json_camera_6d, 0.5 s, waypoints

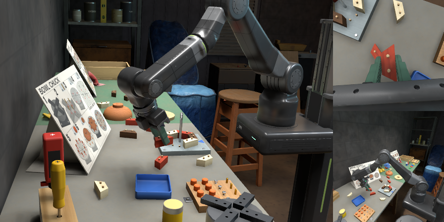R -13 87 1180, 35 76 55, 62 25 -74, 25. Base. Camera 527, 5 -96 -28
{"arm": {"position": [-0.013, 0.087, 1.180], "rotation": [0.701, -0.600, 0.386, 0.623, 0.251, -0.741], "gripper": 0.025}, "base": [0.000, 0.000, 0.000]}

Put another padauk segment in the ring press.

{"arm": {"position": [0.017, 0.064, 1.271], "rotation": [0.889, -0.427, -0.163, -0.040, 0.283, -0.958], "gripper": 0.000}, "base": [0.000, 0.000, 0.000]}
